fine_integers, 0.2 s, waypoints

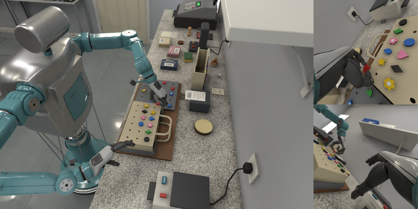R 490 -316 154, 58 51 -63, 45 45 77, 96, tips 15 -12 123, 21 106 124, 4 106 125. L 575 23 109, -3 2 -100, -91 42 4, 13, tips 17 -27 106, 18 -64 108, 6 -45 66. Base. Camera 688 -697 859, -12 69 -72, 99 17 0
48955,-31591,15420,10024,23457,10941,9600,1503,-1201,12308,2122,10564,12425,404,10634,12532,57507,2314,10870,16863,-26315,-513,1279,1737,-2674,10630,1795,-6442,10828,608,-4465,6597,0,0,0

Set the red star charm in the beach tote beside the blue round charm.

48962,-31610,15394,10028,23458,10948,9600,1500,-1198,12309,2123,10560,12426,403,10630,12534,55483,-2861,10762,16036,-26793,-506,891,1704,-2836,10505,1815,-6059,10658,609,-4417,6626,3,6,-1
